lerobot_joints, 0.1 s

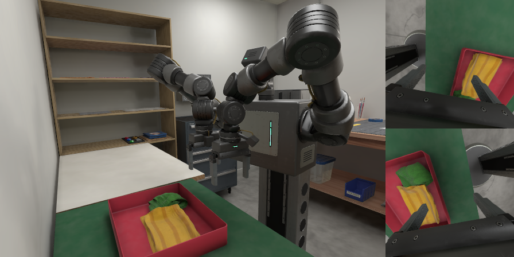R joints 129 11 -102 135 -59 24 140, 334 -77 186, 0 0 -100, -97 23 0, 110. L joints 130 12 -107 130 -59 24 106, 367 81 187, 1 0 -100, 97 -23 0, 110. Torso joints 645. Base. Camera 867 523 461, -61 -77 -17, -78 63 -3
{"right_j1.pos": 128.8, "right_j2.pos": 10.8, "right_j3.pos": -101.8, "right_j4.pos": 135.1, "right_j5.pos": -59.3, "right_j6.pos": 23.9, "right_j7.pos": 139.9, "right_grip.pos": 100, "left_j1.pos": 129.7, "left_j2.pos": 11.6, "left_j3.pos": -106.9, "left_j4.pos": 129.8, "left_j5.pos": -58.5, "left_j6.pos": 24.4, "left_j7.pos": 105.8, "left_grip.pos": 100, "t1.pos": 644.8, "forward.pos": 0.0, "left.pos": 0.0, "turn_left.pos": 0.0}

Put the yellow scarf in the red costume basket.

{"done": true}
